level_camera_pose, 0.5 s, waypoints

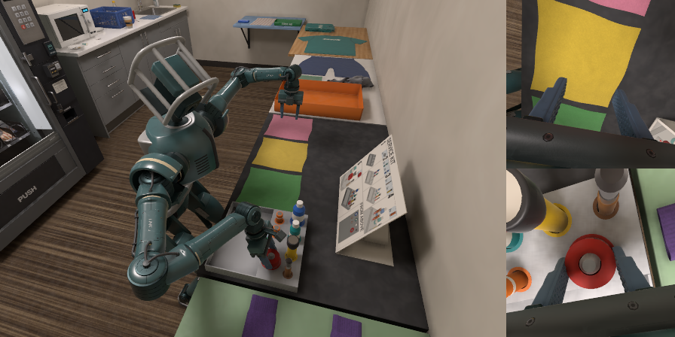R 45 805 510, 33 94 -9, -29 1 -96, 56. L 164 654 1181, -1 100 -1, 97 0 -23, 60. Base. Camera 863, -1 64 77, 100 2 0
R511701378533594491471501404056 L541664545499600499597500477060 B500500500

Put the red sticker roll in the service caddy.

R511702378533594492471502404077
